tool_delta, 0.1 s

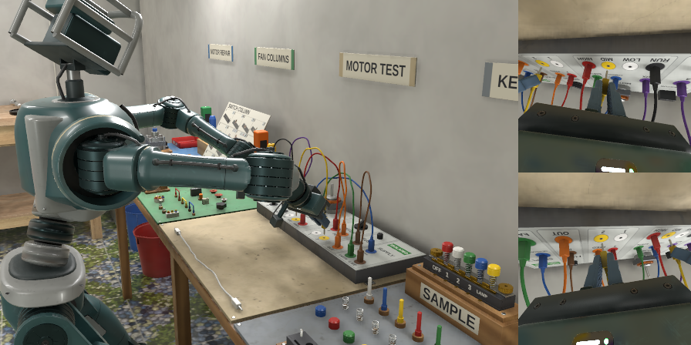R 159 487 1296, 51 71 49, -69 0 72, 11. L 92 486 1443, 71 71 4, -6 0 100, 11. Base. Camera 572, 0 26 96, 100 1 0

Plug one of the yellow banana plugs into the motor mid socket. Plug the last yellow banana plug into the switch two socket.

R501500501500500500489 L502501502500500500489 B500500500
